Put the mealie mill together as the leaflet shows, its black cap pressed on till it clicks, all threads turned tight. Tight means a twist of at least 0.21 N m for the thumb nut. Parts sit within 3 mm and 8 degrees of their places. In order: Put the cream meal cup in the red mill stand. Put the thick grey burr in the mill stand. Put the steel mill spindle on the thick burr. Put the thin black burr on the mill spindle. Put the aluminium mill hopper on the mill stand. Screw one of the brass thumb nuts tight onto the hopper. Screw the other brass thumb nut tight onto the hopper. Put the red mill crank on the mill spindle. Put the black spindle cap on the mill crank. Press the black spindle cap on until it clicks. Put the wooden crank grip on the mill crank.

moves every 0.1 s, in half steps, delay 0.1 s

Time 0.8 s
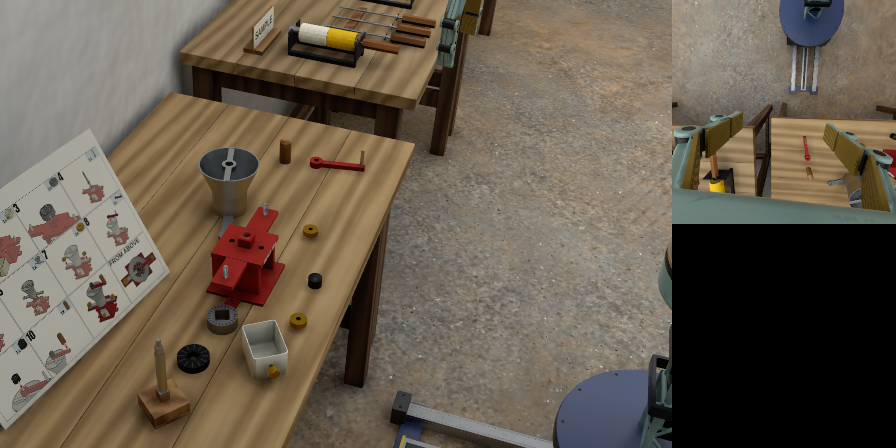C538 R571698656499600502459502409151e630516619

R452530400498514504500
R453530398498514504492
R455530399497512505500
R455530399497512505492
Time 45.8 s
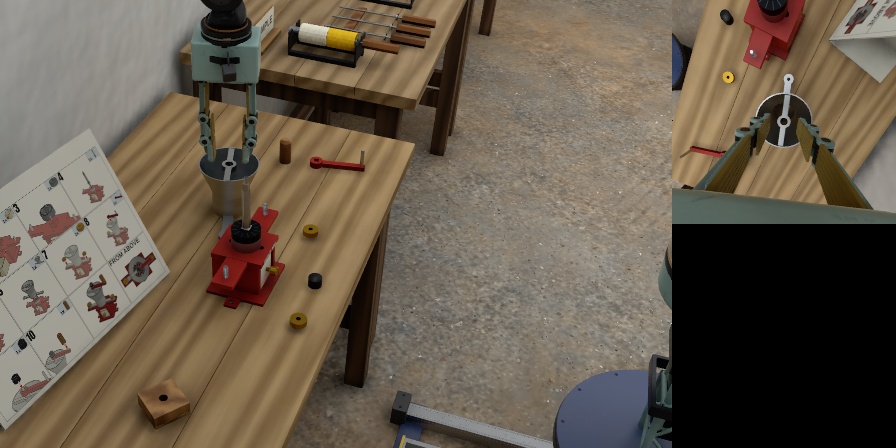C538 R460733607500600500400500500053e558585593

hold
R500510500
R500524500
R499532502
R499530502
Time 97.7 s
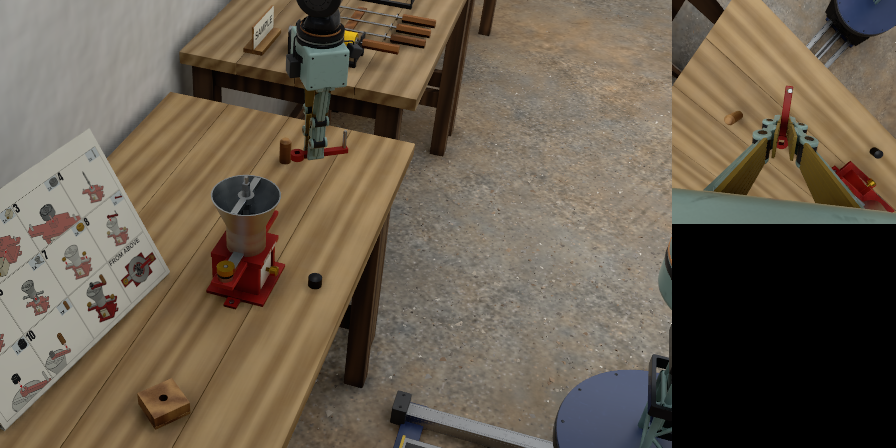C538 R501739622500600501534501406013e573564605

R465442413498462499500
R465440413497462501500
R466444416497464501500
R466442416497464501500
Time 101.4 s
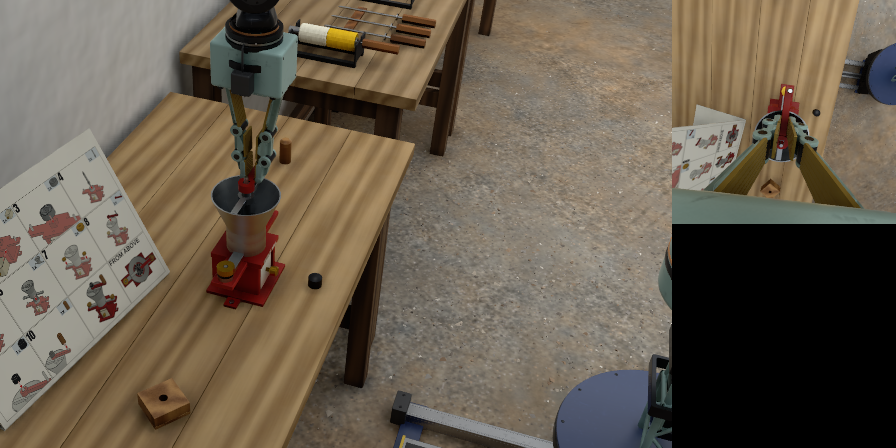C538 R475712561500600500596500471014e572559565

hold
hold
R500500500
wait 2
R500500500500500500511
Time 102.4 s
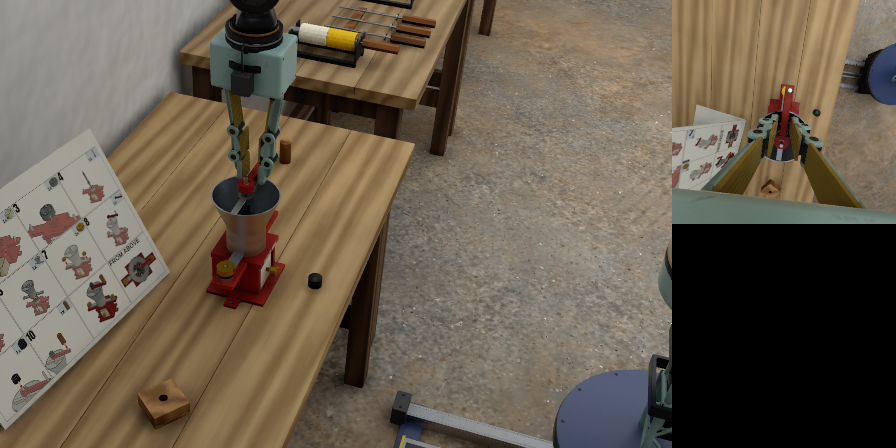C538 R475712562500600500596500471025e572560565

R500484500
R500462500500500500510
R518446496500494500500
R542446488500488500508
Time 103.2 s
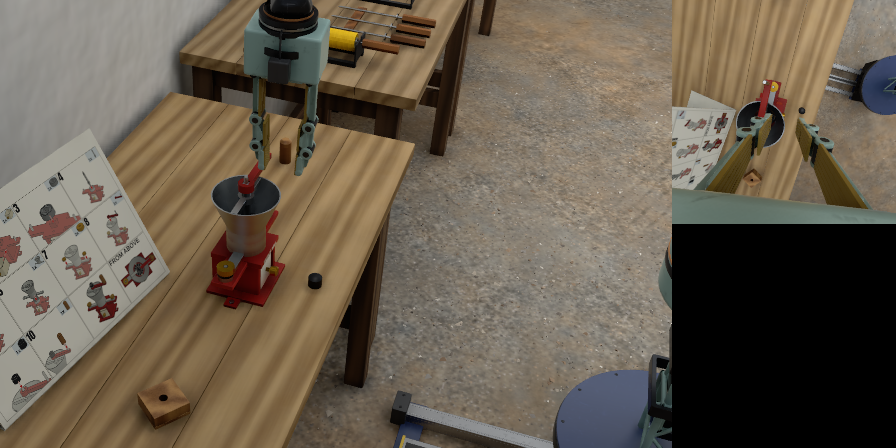C538 R490705556499600500599501484050e582547563

R572568478499480497500
R554584482499486497500
R530598490499492497500
R513604497
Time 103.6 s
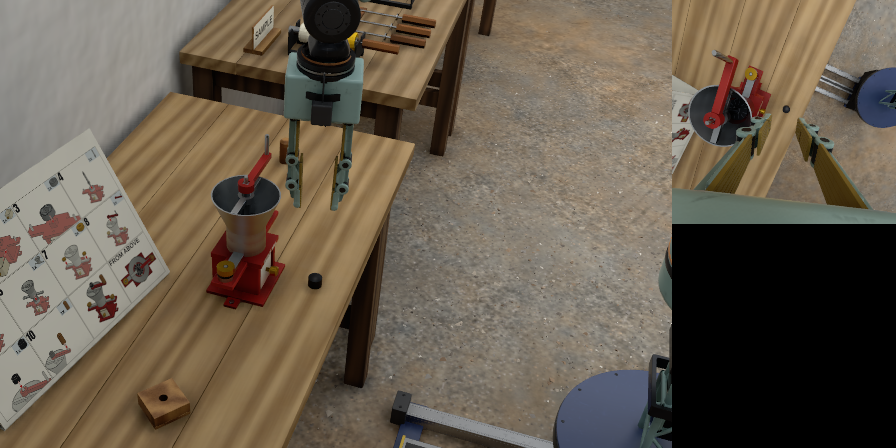C538 R504721552499600500600501496050e583546559

R503604499
R499604502
R500588500
R500568500
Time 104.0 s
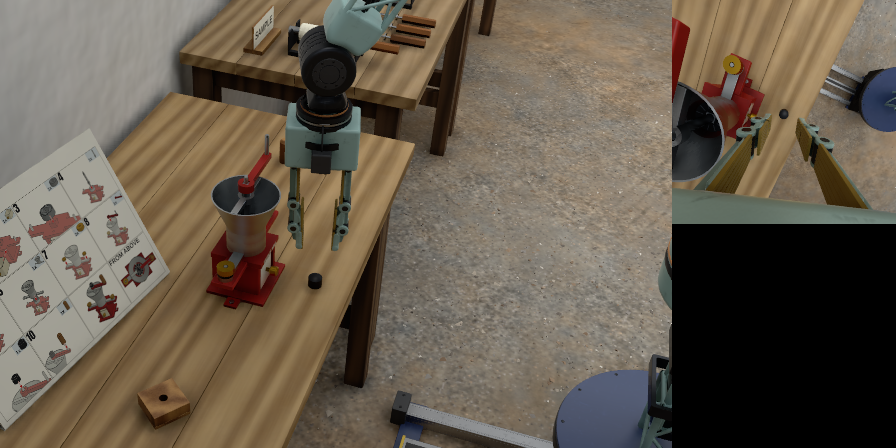C538 R504743552501600500600499497050e572559558

R500546500
R500530500
R500516500
R500508500
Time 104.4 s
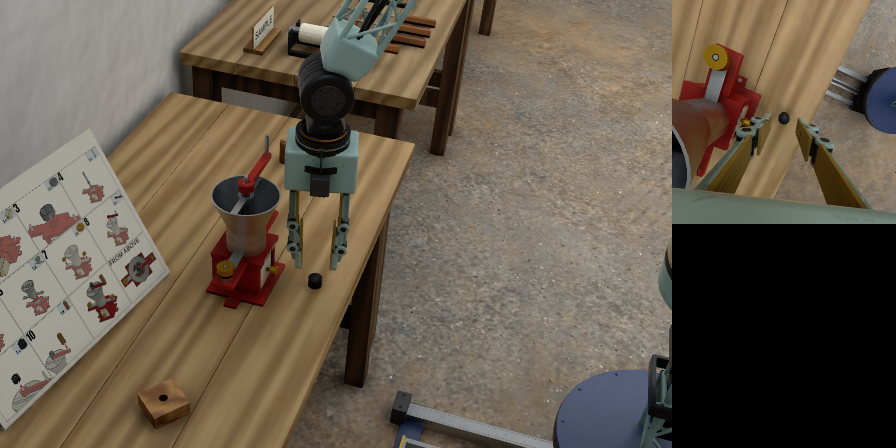C538 R504752552500600500600500497050e567567558

hold
R500502500
hold
hold
R500514500
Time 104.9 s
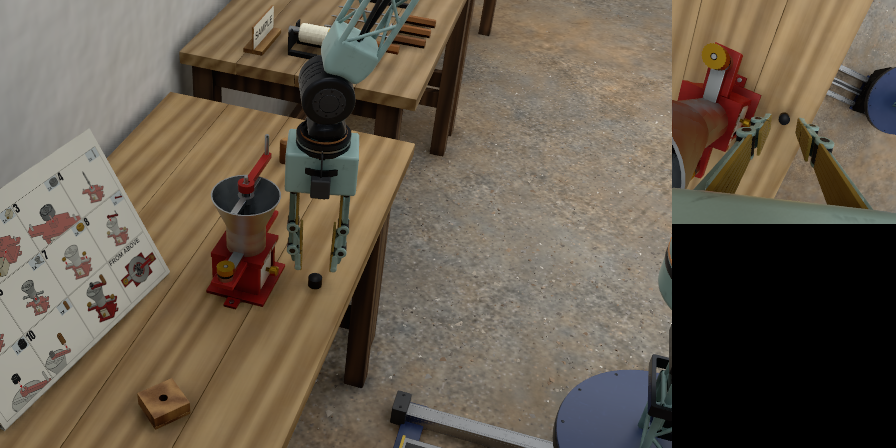C538 R504753552500600500600500497050e567568558

R502528501
R500540500
R500538500
R500532500
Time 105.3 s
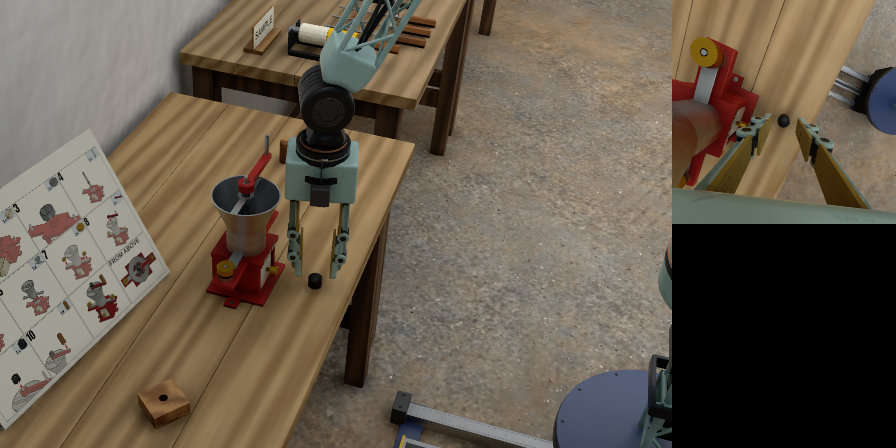C538 R505758552500600500600500497050e564572558

R500526500
R500514500
hold
hold
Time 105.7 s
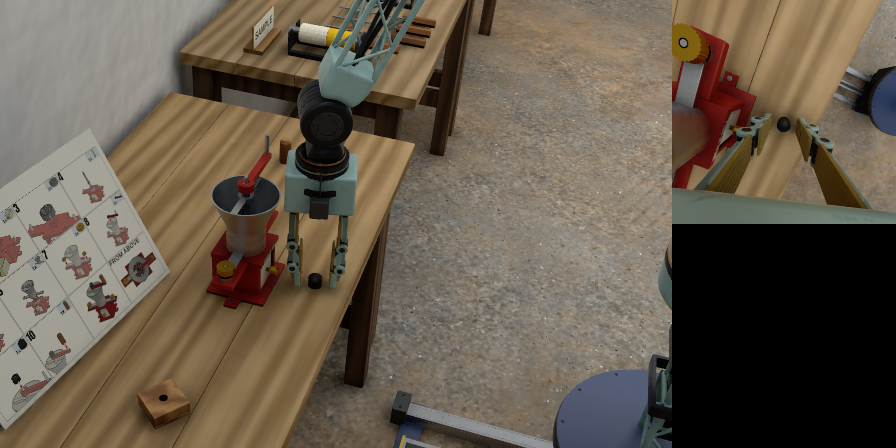C538 R505763552500600500600500497050e562576557

R500500500500500500466
hold
hold
hold
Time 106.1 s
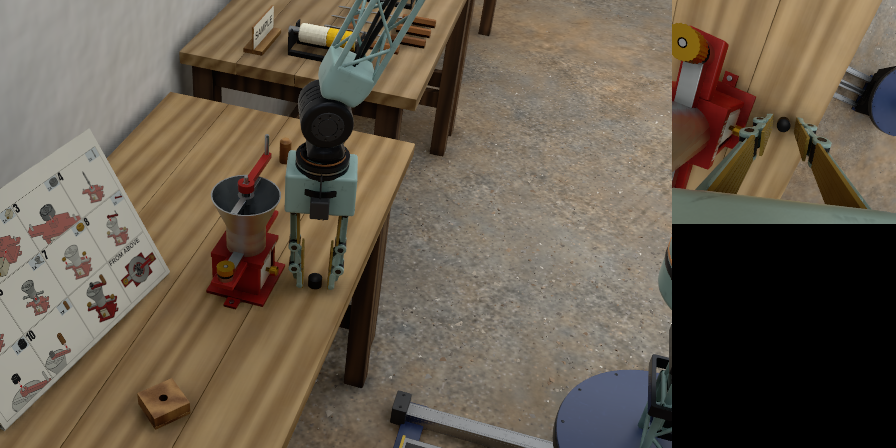C538 R505763552500600500600500497037e562576557

hold
hold
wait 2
R500478500
R500452500
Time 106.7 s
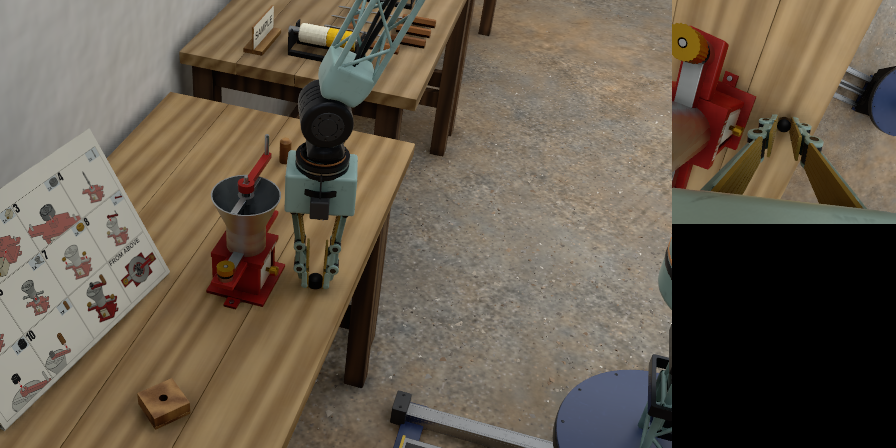C538 R505763552500600500600500497025e562576557

R500422500
R500408500
R500396500
R500392500
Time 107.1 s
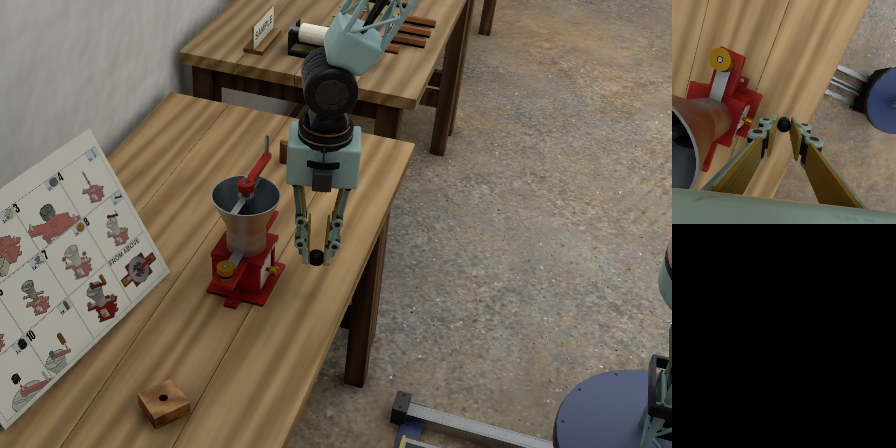C538 R504746552499600500600501497025e569565558

R498394499
R491396500
R470402501
R450412502
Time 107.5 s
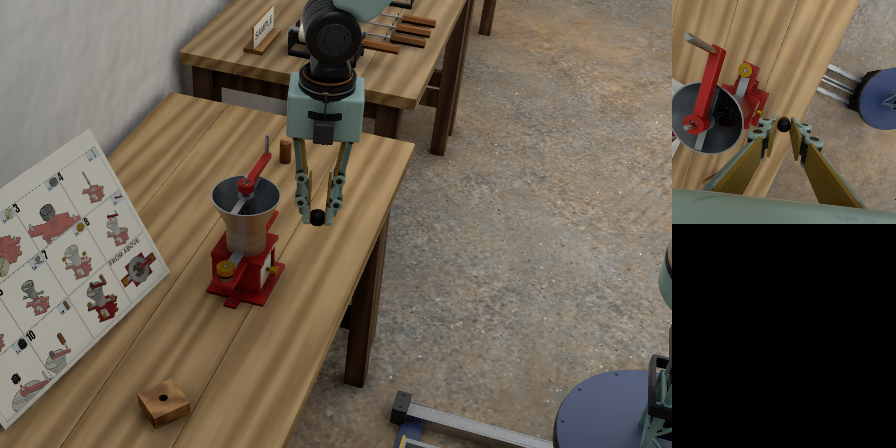C538 R503724552499600500600501497025e579550559

R431422503
R419432504
R413442503
R413452503
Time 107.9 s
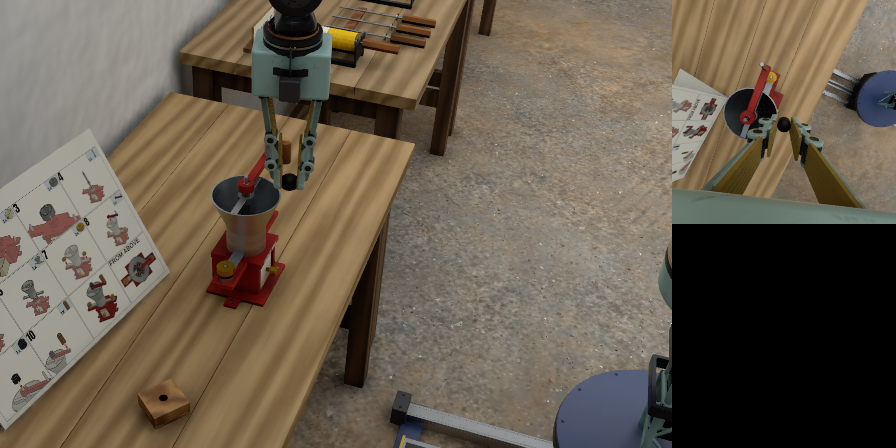C538 R489707553501600500600499497025e580548560

R423468502
R438484503
R460504500
R480512499
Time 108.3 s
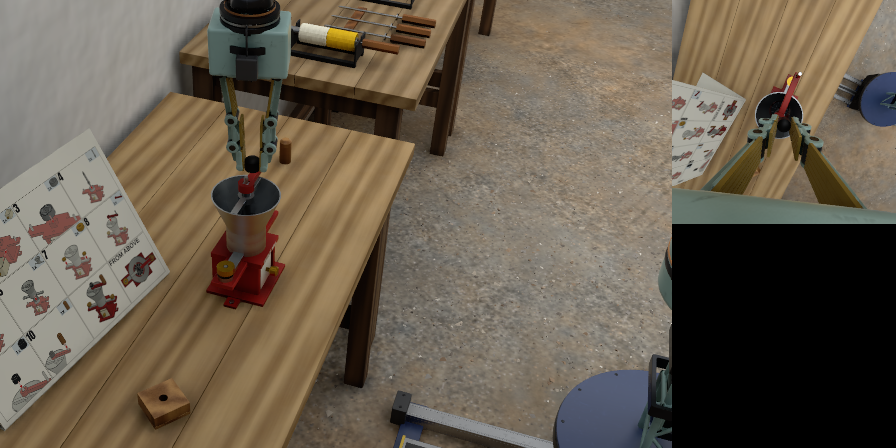C538 R474701553502600500600498497025e575555561

R494514499
R497510501
hold
hold
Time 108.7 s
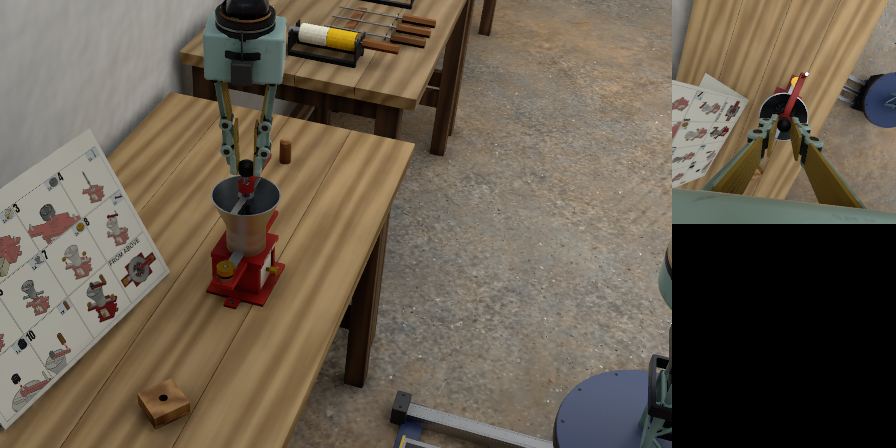C538 R473703553500600500600500497025e573558561

hold
R501500498
R501506498
R501510498
R500512500
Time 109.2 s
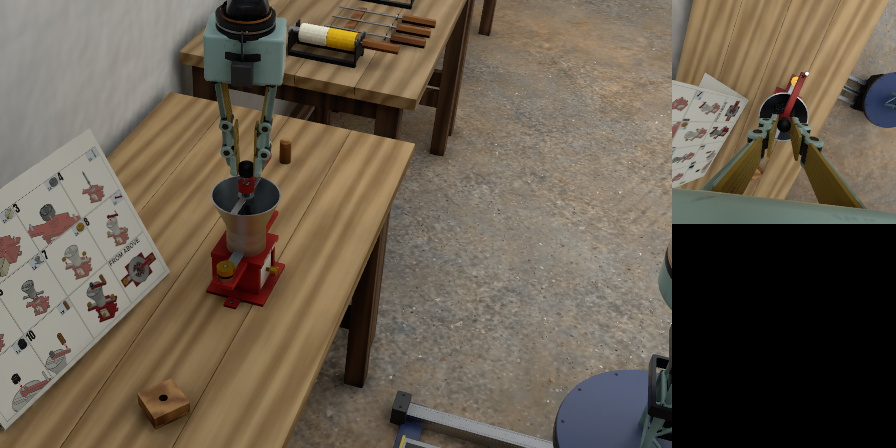C538 R473704553500600500600500497025e573558561

R500510500
R500510500
R500512500
R500512500
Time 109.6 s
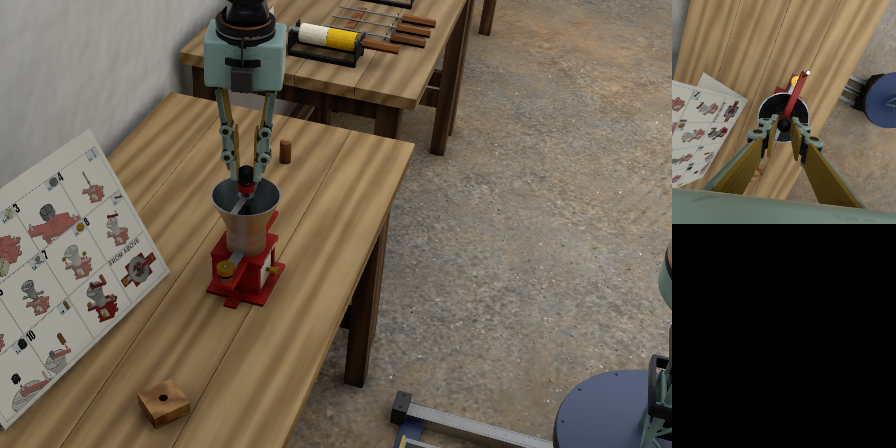C538 R473706553500600500600500497025e572559561

R500512500
R500508500
hold
R500500500
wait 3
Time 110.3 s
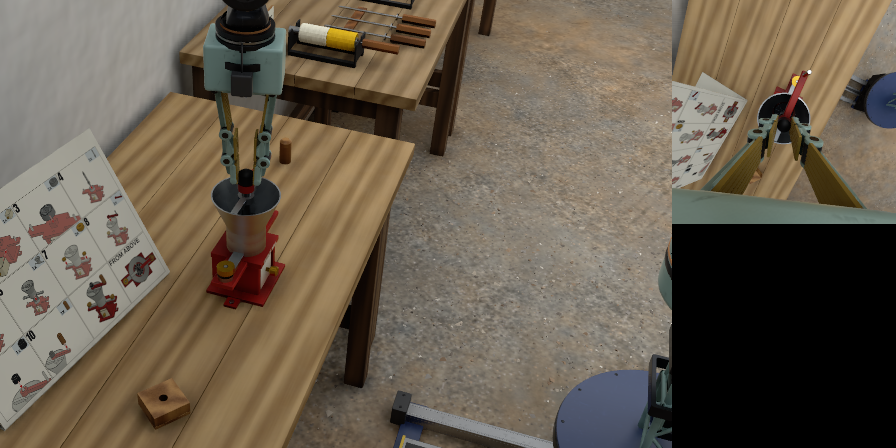C538 R473708553500600500600500497025e572560561

hold
hold
R500500500500500500513
hold
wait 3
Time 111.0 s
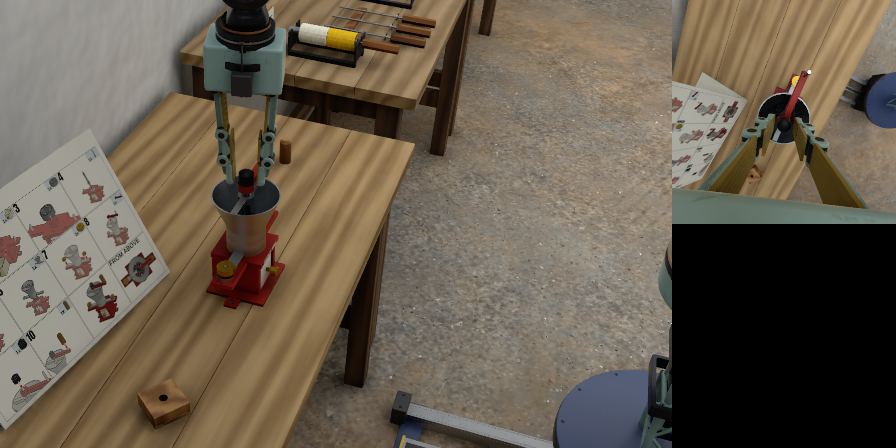C538 R473708553500600500600500497038e572560561

hold
R500494500500500500497
R500482500
R500474500500500500495
R500474500
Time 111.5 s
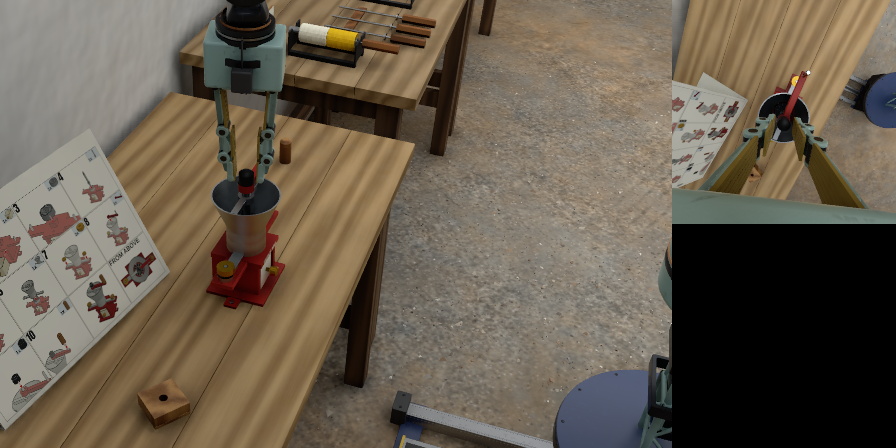C538 R473705553500600500600500497034e572559561

R498482499
hold
hold
hold
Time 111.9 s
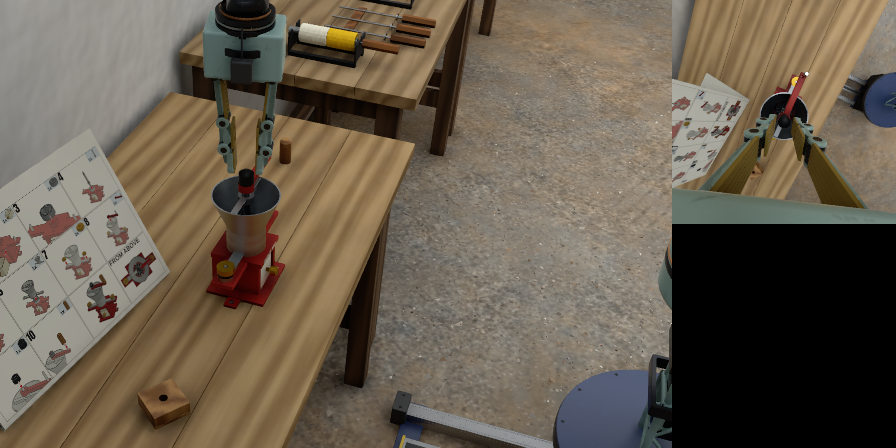C538 R473702553500600500600500497033e574557561

R502500501500500500467
hold
R500500500
hold
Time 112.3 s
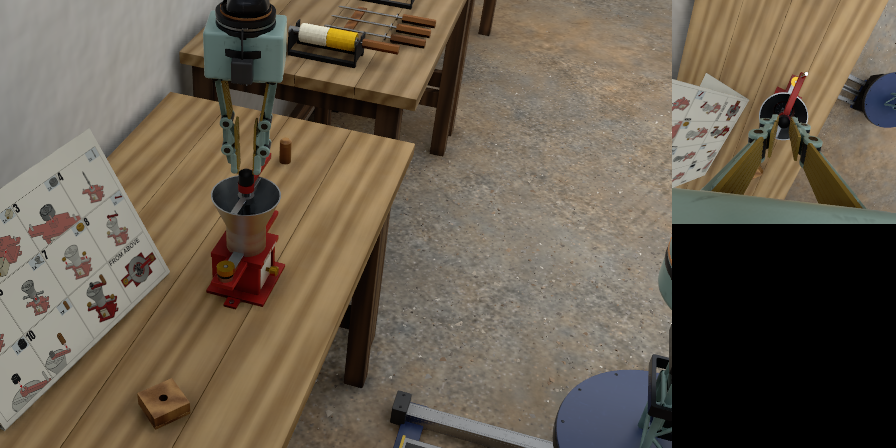C538 R473702553500600500600500497016e574557561

hold
hold
R500502500
R500508500
R500514500
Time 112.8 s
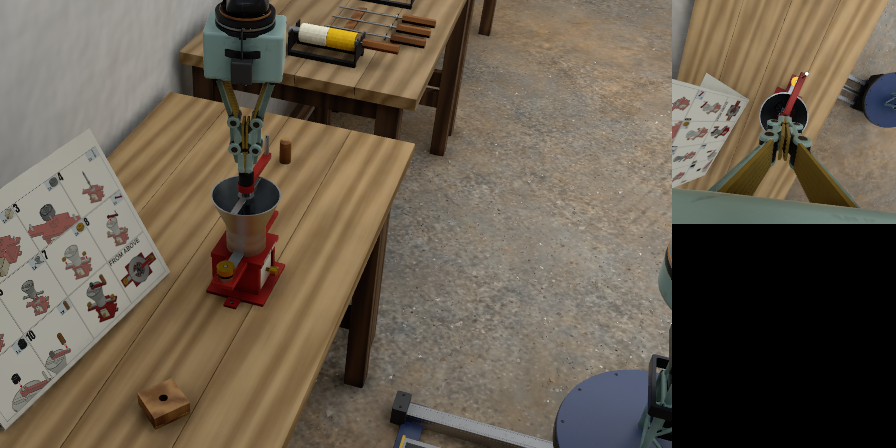C538 R473703553500600500600500497000e574557561

R500516500
R500516500
R500522500
R500524500
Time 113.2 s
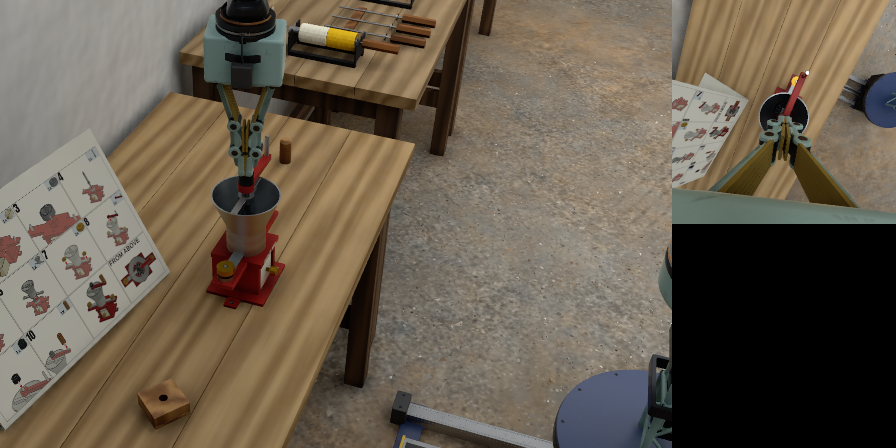C538 R473704553500600500600500497000e573558561

hold
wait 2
R500528500
R500532500
R500536500
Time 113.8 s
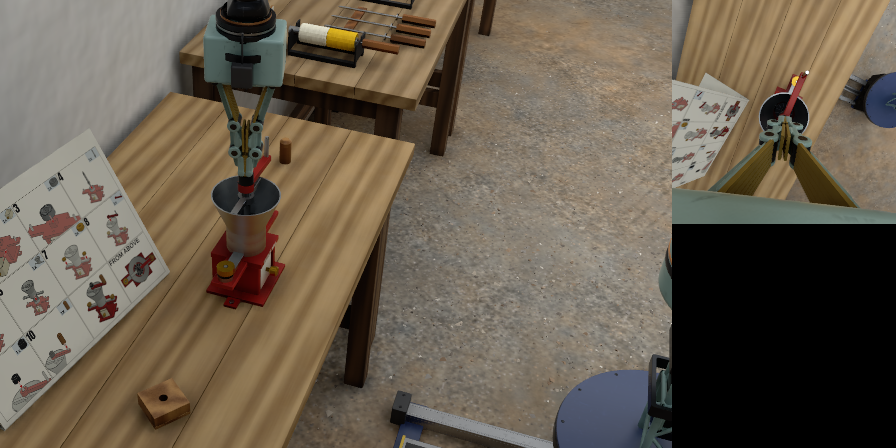C538 R473704553500600500600500497000e573558561

R500538500
hold
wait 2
R502514501
R502490505500500500510
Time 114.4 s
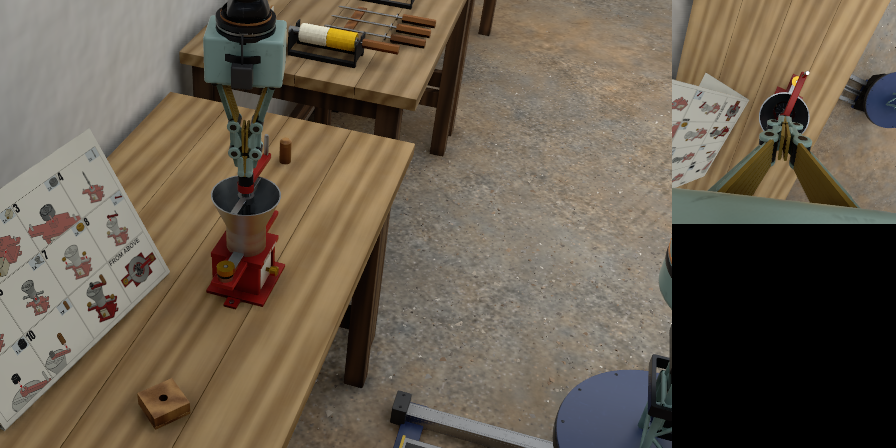C538 R473704553500600500600500497000e573558561

R504466536500502500500
R508448569500504500500
R511458598500506500500
R514480610501506498515
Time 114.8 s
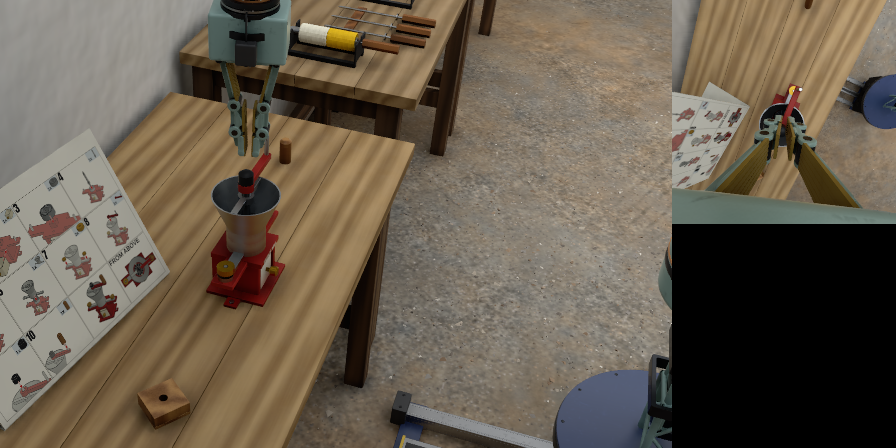C538 R474697563499600500600501495015e576554565

R514496615501506498500
R512506614501504498505
R512532605501504498500
R511556598501506498504
